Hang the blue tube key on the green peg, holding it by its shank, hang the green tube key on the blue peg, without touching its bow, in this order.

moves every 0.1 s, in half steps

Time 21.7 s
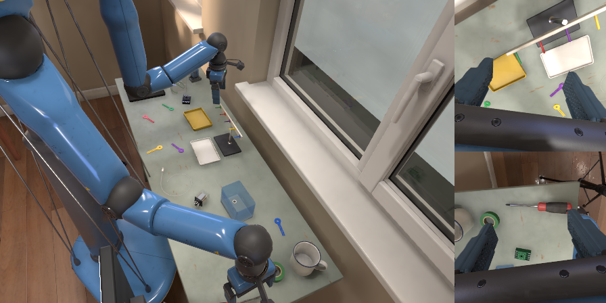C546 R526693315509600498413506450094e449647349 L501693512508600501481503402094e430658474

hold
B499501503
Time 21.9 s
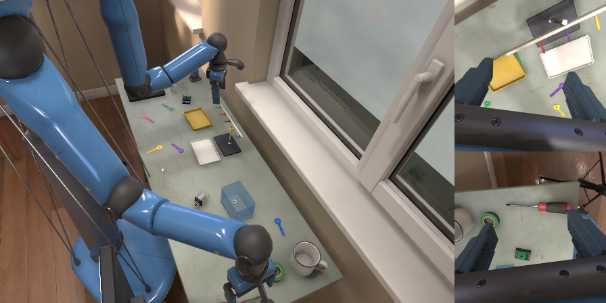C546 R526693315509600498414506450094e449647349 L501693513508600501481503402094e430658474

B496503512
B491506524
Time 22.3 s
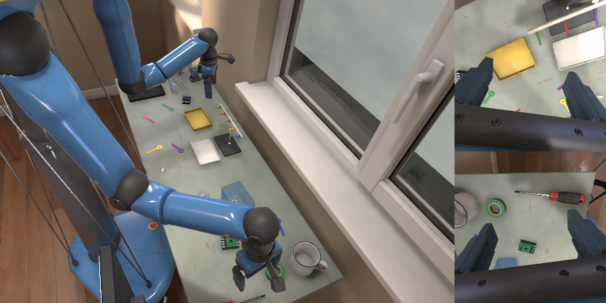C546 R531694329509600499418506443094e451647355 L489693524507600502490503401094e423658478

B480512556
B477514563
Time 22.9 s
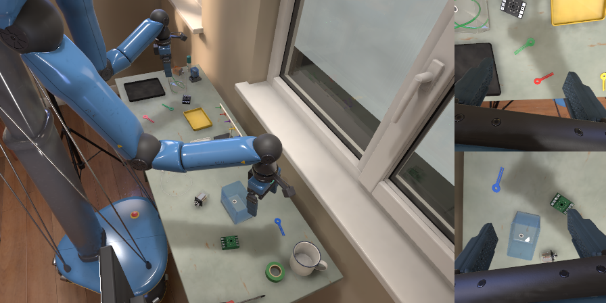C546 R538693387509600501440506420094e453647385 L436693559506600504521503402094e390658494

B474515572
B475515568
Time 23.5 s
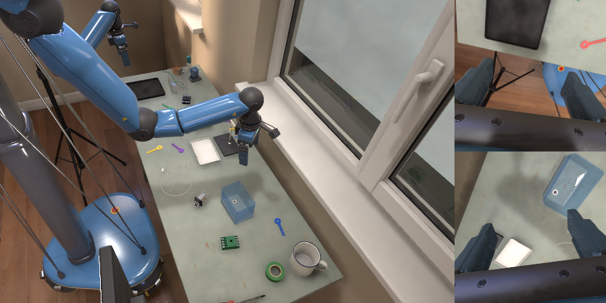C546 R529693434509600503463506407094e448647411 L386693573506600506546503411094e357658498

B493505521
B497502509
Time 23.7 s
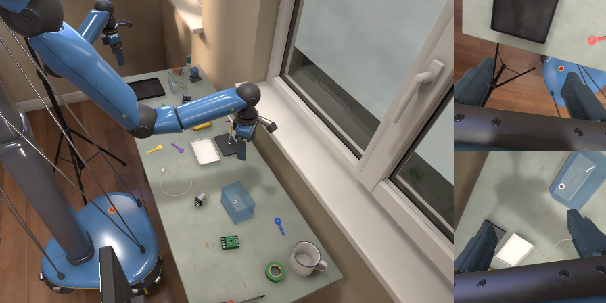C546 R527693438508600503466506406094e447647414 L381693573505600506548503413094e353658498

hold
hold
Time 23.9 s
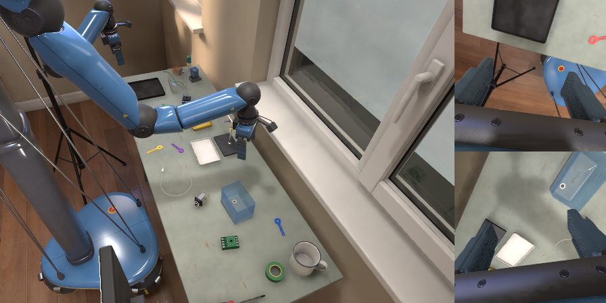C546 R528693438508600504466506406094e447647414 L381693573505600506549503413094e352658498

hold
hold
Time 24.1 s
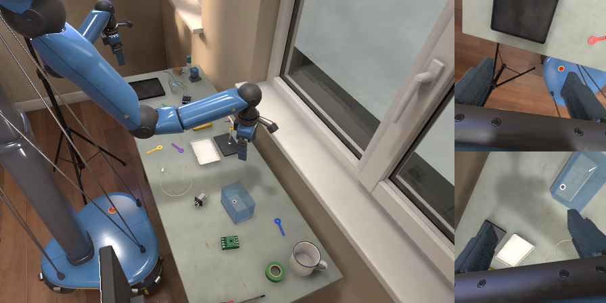C546 R528694438508600504466506406094e447647414 L382693573505600506548503413094e352658498

hold
R506494487500524500460 L497472503507500498500
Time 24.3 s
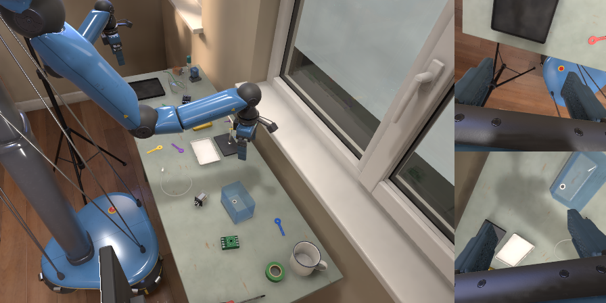C546 R528693438508600503463506407094e447647414 L381692573505600507548503413094e352658498

R518490474499550501460 L502440504515500495500
R524488465499570501460 L503414506526500492500
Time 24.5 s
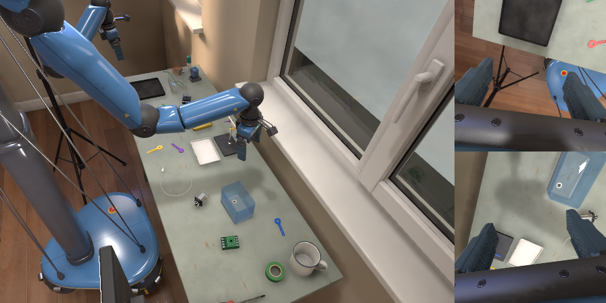C546 R530692434508600501443505418084e449647414 L382684574508599514549509413094e352658497

R526488462499586499460 L503404506532498491500
R525488460498594496460 L502416504525498493500
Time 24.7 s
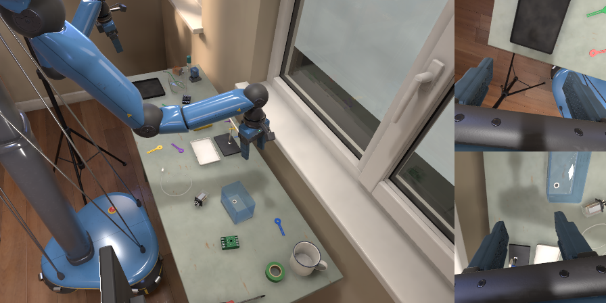C546 R533691430509600497418506443055e451645414 L382673575511596527550518415094e351658495

R522486463498596496469 L500440503515500495500
R521486468498598493500 L499470504508500497500
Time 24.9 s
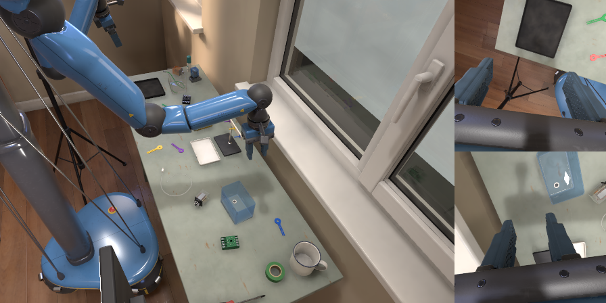C546 R536689426509599494403507477034e453644413 L382668575512594531550521416094e351658495

R520488469500598492500
R520488469498598490500
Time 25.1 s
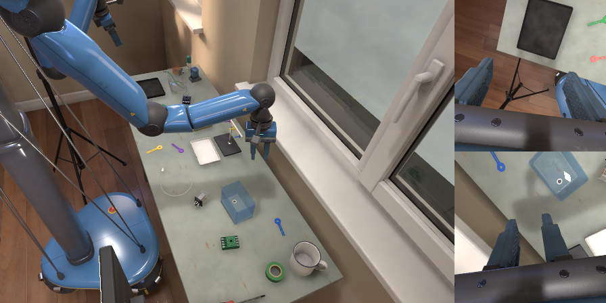C546 R538688422509599490402511515031e455643413 L382668575513594532550521416094e351658495

R521488468498598487500
R520490469499596486500 L501498499
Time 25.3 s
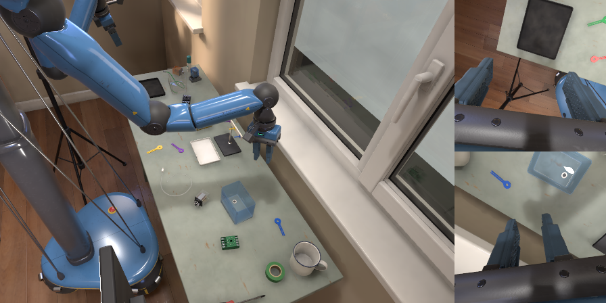C546 R540687419510598485415516550031e457642413 L382668575513594532550521416094e351658495

R520490469501596484500
R518490471499596483500
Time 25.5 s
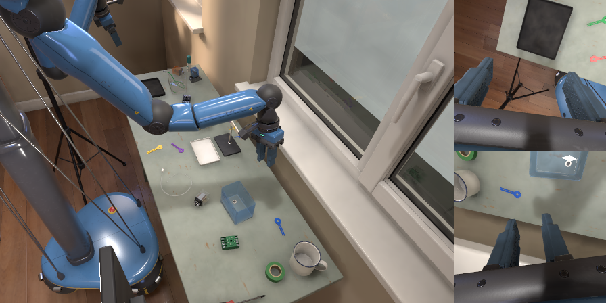C546 R542686415510598482440520577031e458641412 L382668575513594532550521416094e351658495

R518488471499596480500
R520488469499596477500
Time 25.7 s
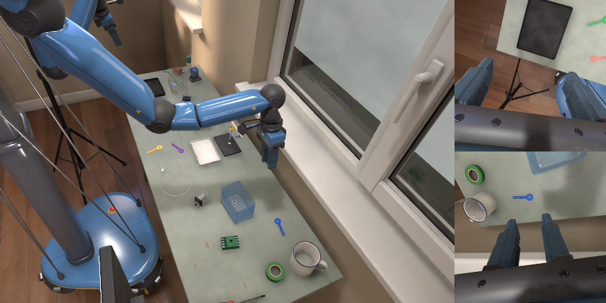C546 R545685412510597478474524593031e460639412 L382668575513594532550521416094e351658495

R520490469500596476500
R520488469502594474500
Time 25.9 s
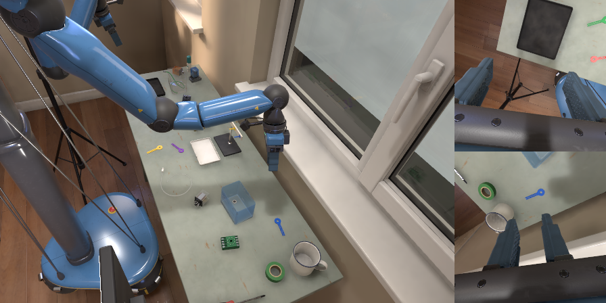C546 R547683409510596474512525596031e462638412 L382668575513594532550521416094e351658495

R520488466500594473500
R521488465500594470500
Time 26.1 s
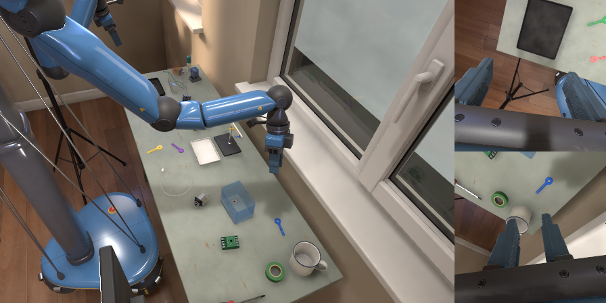C546 R549682405510595470548522585031e464637411 L382668575513594532550521416094e351658495

R524486465498592469500
R525486463500588470500
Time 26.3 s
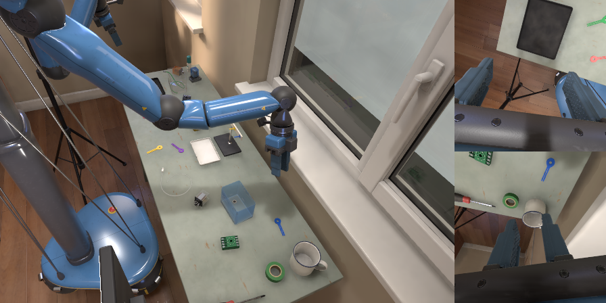C546 R552681401510594466576514563031e466635411 L382668575513594532550521416094e351658495

R525484463501582469500
R521486465500562476500
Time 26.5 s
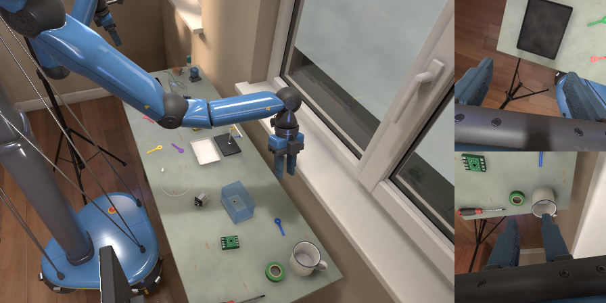C546 R555679397510593464592505538031e469632410 L382668575513594532550521416094e351658495

R518490471501538484500
R510494482500518492500
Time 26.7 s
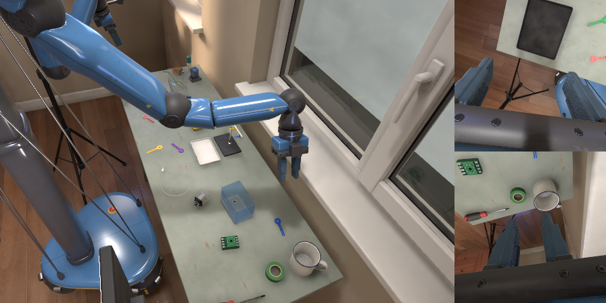C546 R557678394510592463596500527031e471631409 L382668575513594532550521416094e351658495

hold
R500498500
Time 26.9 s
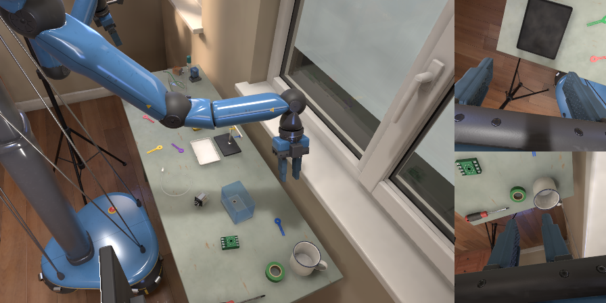C546 R557678393510592462596500526031e471630409 L382668575513594532550521416094e351658495

R499498501500500500500
hold
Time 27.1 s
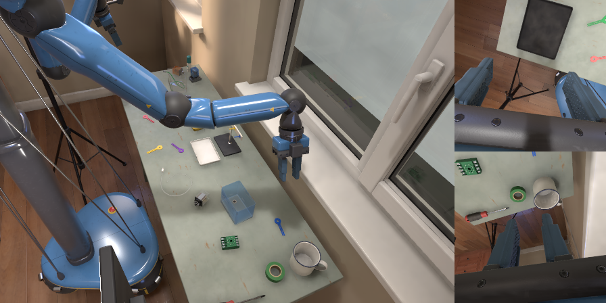C546 R557678393510592462597500526031e471630409 L382668575513594532550521416094e351658495

R500502500
R500506500 L499504499
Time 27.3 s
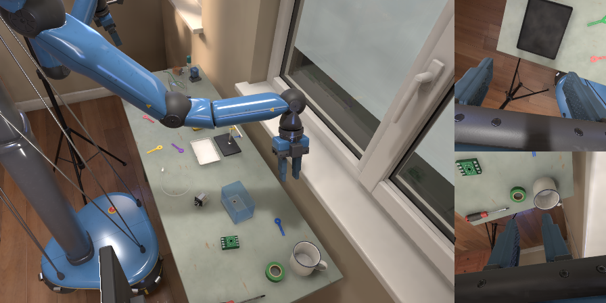C546 R557678393510592462597500526031e471630409 L382668575513594532550521416094e351658495

R500512500e500514500 L499514499e500514500
R500522500e500528500 L500524500e500526503
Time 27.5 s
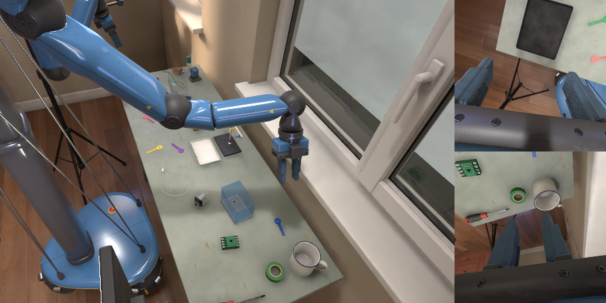C546 R557680393510592462597500526031e471632409 L382670575513594532550521416094e351659495

R500530500e500536500 L500530500e502536504
R500538500e500540500 L500538500e500538500
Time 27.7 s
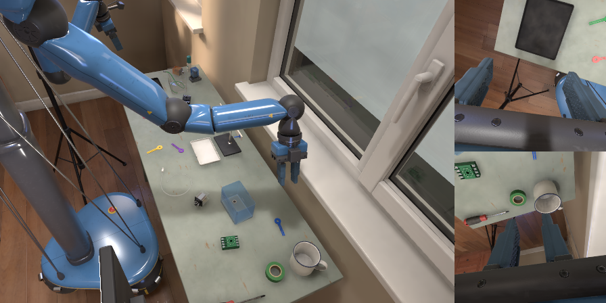C546 R557684393510592462597500526031e471635409 L382674575513594532550521416094e351663495

R500548500e500542500 L500548500e498540496
R500552500e500542500 L500550500e498540493
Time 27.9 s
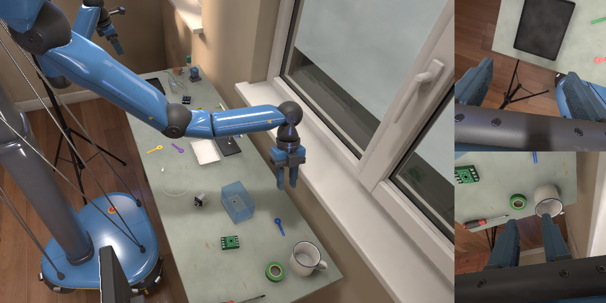C546 R557690393510592462597500526031e471640409 L382680575513594532550521416094e351667494

R500544500e500540500 L500544500e500540497
R500538500e500540500 L500540500e500540500
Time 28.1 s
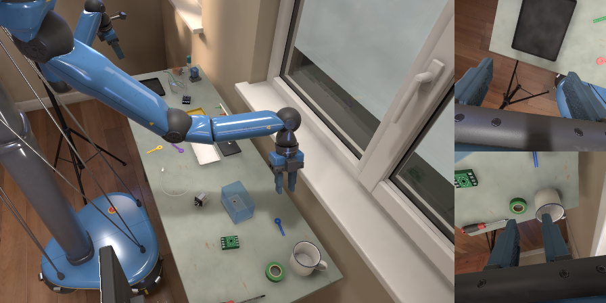C546 R557695393510592462597500526031e471645409 L382684575513594532550521416094e351672494

R500538500e500540500 L500540500e500540500
R500540500e500542500 L500540500e500540500
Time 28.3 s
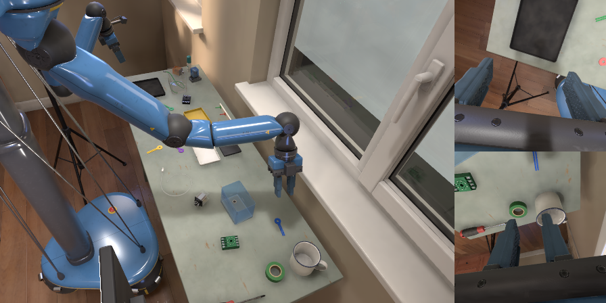C546 R557699393510592462596500526031e471649409 L382689575513594532550521416094e351676494

R500542500e500542500 L500540500e500540500
R500542500e500542500 L499542499e499540499
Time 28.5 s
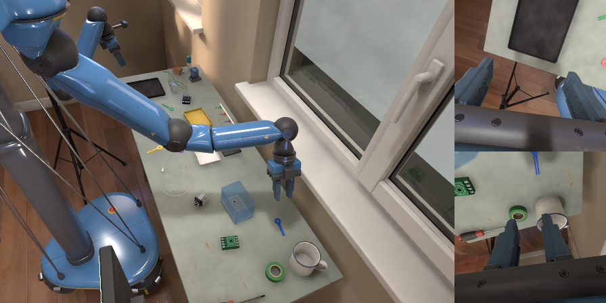C546 R557704393510592462596500526031e471654409 L382694575513594532550521416094e351681494

R499538499e500542500 L499540499e500540500
R499538499e500542500 L500540500e500540500
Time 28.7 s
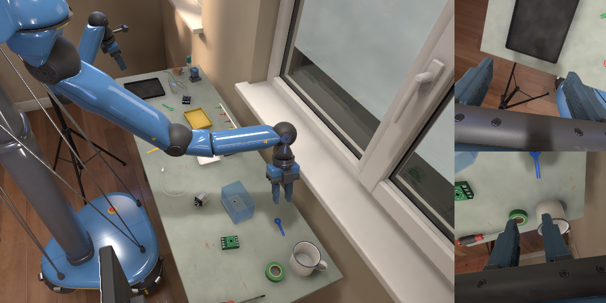C546 R557709393510592462597500526031e471658409 L382698575513594532550521416094e351685494

R500538500e500540500 L500538500e500540503
R500540500e500540500 L500538500e501540501
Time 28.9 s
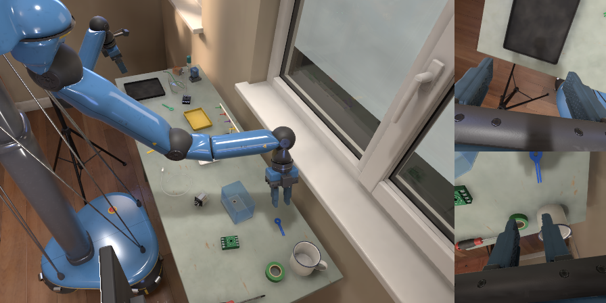C546 R557713393510592462597500526031e471663409 L382703575513594532550521416094e351690494

R500542500e500540500 L500540500e500540500
R500542500e500542500 L500542500e500540500
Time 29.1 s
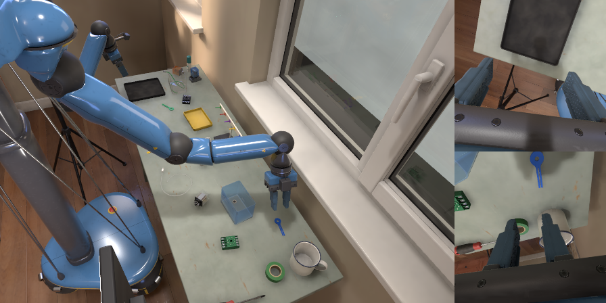C546 R557718393510592462596500526031e471667409 L382708575513594532550521416094e351695494

R500538500e500542500 L500540500e500542500
R500536500e500542500 L500538500e501542501
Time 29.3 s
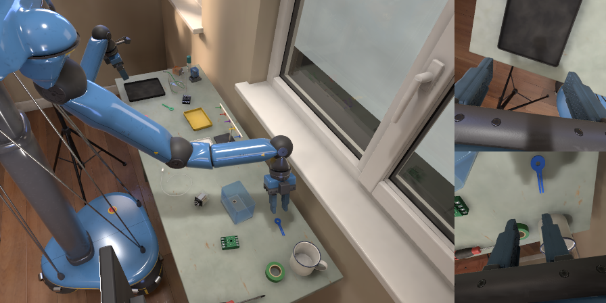C546 R557722393510592462597500526031e471672409 L382712575513594532550521416094e351699494

R500542500e500542500 L500540500e500542500
R500542500e500542500 L500540500e500540500
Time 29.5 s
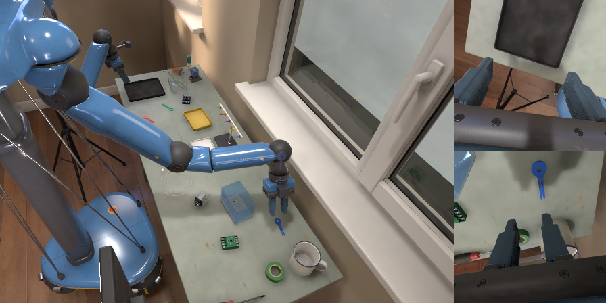C546 R557727393510592462596500526031e471677409 L382717575513594532550521416094e351704494

R500540500e500542500 L499540499e500540500
R500540500e500542500 L499540499e500542500
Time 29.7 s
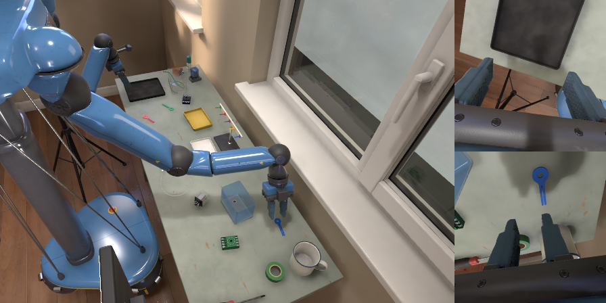C546 R557732393510592462596500526031e471681409 L382721575513594532550521416094e351709494

R497536500e500542500 L500538500e500542503
R497530500e500542500 L499530501e502540507
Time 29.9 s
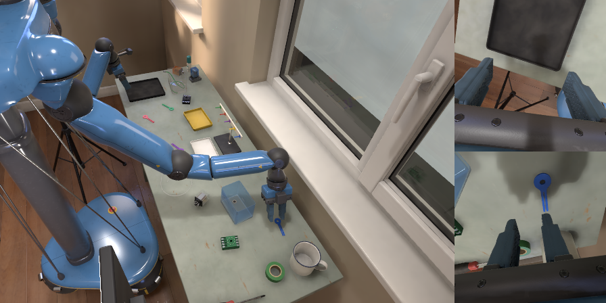C546 R557736393510592462597500526031e471686409 L382725575513594532550521416094e351713494

R500522500e500532500 L499520501e502532507
R500510500e500516500 L500512500e502516504
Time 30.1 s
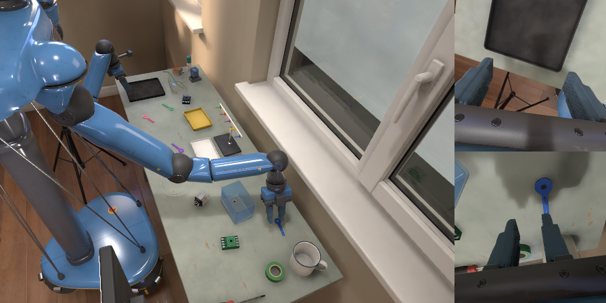C546 R557738393510592462596500526031e471690409 L382727575513594532550521416094e351717495

R500502500
hold
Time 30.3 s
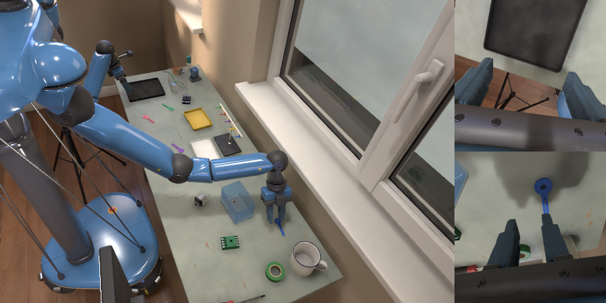C546 R557738393510592462597500526031e471691409 L382727575513594532550521416094e351718495

hold
hold
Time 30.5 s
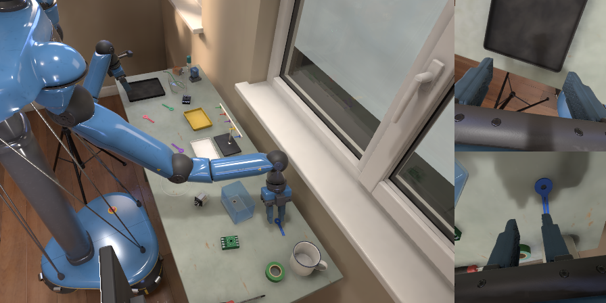C546 R557738393510592462597500526031e471690409 L382728575513594532550521416094e351718495

R514506502
R527514503
